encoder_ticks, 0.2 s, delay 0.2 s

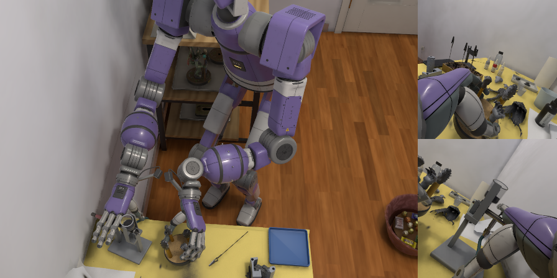R joints 55 11 -34 82 -2 -33 28, 650 -26 723, 46 17 -87, 84 23 49, 96, tips 47 -31 111, 26 149 89, 4 153 102, -18 145 97. L joints 49 12 -38 92 -44 -75 135, 613 144 746, 80 -12 -58, -23 -97 -12, 61, tips 14 -9 123, 21 -85 125, 4 -86 125, -12 -98 121. Torso joints 347. Base. Camera 1001 507 1827, -54 -35 -76, -54 84 0
2678,2176,1665,2984,2029,1676,2367,96,47,-31,111,26,149,89,4,153,102,-18,145,97,2603,2180,1619,3092,1550,1195,3585,61,14,-9,123,21,-85,125,4,-86,125,-12,-98,121,347,0,0,2048

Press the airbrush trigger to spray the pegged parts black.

2679,2169,1658,2956,2023,1670,2362,96,47,-31,111,27,143,97,4,153,102,-18,144,98,2598,2162,1640,3095,1559,1194,3612,46,18,-46,117,20,-64,124,4,-77,124,-11,-89,122,347,0,0,2048
